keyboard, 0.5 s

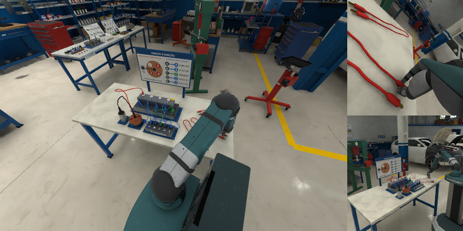R 403 809 575, 6 100 -5, 62 0 78, 5, tips 15 32 124, 15 60 126, 6 43 74. Base. Head -61 46. Camera 1626, 0 72 69, 100 0 0

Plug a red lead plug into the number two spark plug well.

> d2 w4 k3 q8 l5 x5 thumb 1 9 -3 index 1 -8 -3 middle 0 0 -5
